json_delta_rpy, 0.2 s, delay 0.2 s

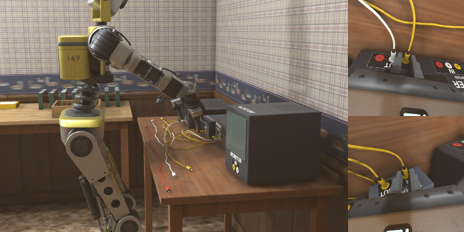R 478 182 40, 28 32 -91, -7 95 31, 19. L 441 397 38, 33 8 -94, 5 99 10, 20. Base. Camera 10 -1716 489, 18 96 -20, 98 -18 -1

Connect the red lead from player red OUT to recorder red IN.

{"right": {"position": {"x": -2.5, "y": -2.3, "z": 6.7}, "grip": 0.15}, "left": {"position": {"x": -0.6, "y": 0.0, "z": 1.2}}}
